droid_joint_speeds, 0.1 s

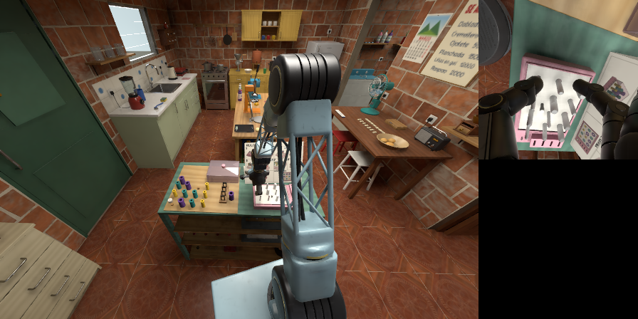R joints 8 28 -1 125 2 20 -6, 603 -83 995, 11 -2 -99, 99 -7 11, 45, tips 0 -35 176, 30 124 158, 0 33 178, -30 125 157. Torso joints 605. Base. Head -15 41. Camera 22 181 1765, 73 -20 -65, -27 -96 0

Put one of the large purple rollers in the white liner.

[-0.25, 0.14, 0.14, -0.17, -0.08, 0.07, -0.02, 0.70, 0.000, 0.000, 0.000, 0.000, 0.000, 0.000, 0.000, 0.000, 0.000, 0.000, 0.000, 0.000, 0.000, 0.000, 0.000, 0.00, 0.00, 0.00]
